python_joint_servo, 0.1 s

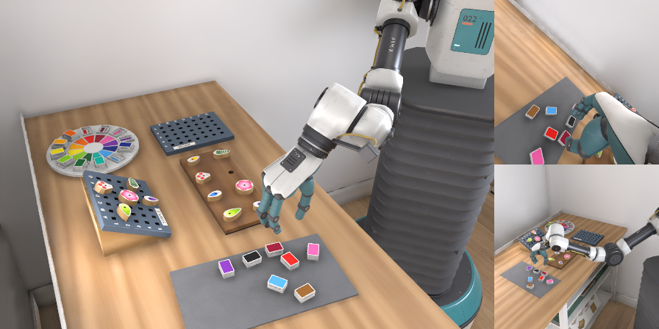R joints 57 0 66 -22 -87 34, 678 -292 118, 0 0 -100, 78 -63 0, 41, tips 15 19 124, 24 74 125, 6 75 125, -10 40 66, -22 39 60. Torso joints 274. Base. Camera 1308 -150 703, -77 -27 -58, -34 94 1
arm.servo_j([0.998, -0.005, 1.149, -0.392, -1.525, 0.591])
arm.gripper.move(0.041)
arm.move_thumb(0.015, 0.019, 0.124)
arm.move_index(0.024, 0.074, 0.125)
arm.move_middle(0.006, 0.075, 0.125)
arm.move_ring(-0.010, 0.040, 0.066)
arm.move_little(-0.022, 0.039, 0.060)
torso.move(0.274)
base.move(0.000, 0.000, 0.000)

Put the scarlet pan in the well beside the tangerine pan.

arm.servo_j([0.977, -0.015, 1.140, -0.391, -1.492, 0.588])
arm.gripper.move(0.038)
arm.move_thumb(0.015, 0.023, 0.124)
arm.move_index(0.023, 0.073, 0.125)
arm.move_middle(0.006, 0.074, 0.125)
arm.move_little(-0.021, 0.039, 0.060)
